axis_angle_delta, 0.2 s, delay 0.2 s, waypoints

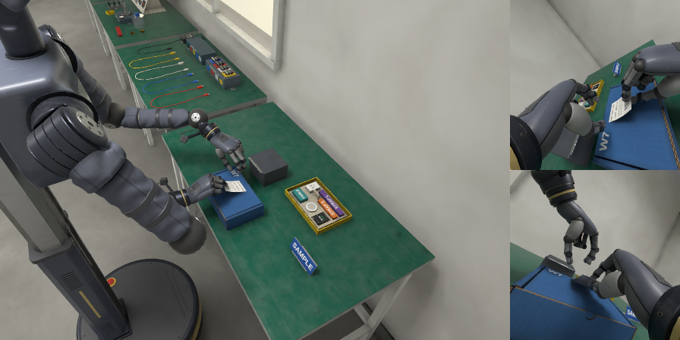R 437 -57 899, 84 -1 -55, 54 -10 83, 0, tips 15 41 123, 17 52 125, 6 45 65, -10 41 58, -22 41 52. L 499 -21 924, 17 -38 -91, -37 83 -42, 40, tips 15 -19 124, 23 -74 125, 6 -75 125, -10 -40 66, -21 -39 59. Base. Camera 133 -811 1753, 36 63 -69, 87 -49 1

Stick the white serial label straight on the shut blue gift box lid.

right position: -0.4 0.0 -1.2; rotation: -0.11 0.99 -0.11 0.5; thumb: 0.1 0.4 -0.1; index: 0.1 -0.5 -0.2; middle: 0.0 0.0 0.0; ring: 0.1 -0.1 0.1; little: 0.1 -0.1 0.0
left position: 0.2 -5.8 -2.0; rotation: -0.42 -0.90 0.12 0.5; thumb: 0.0 0.0 0.0; ring: 0.0 0.0 0.0; little: 0.0 0.0 0.0
base: 0.0 0.0 0.0
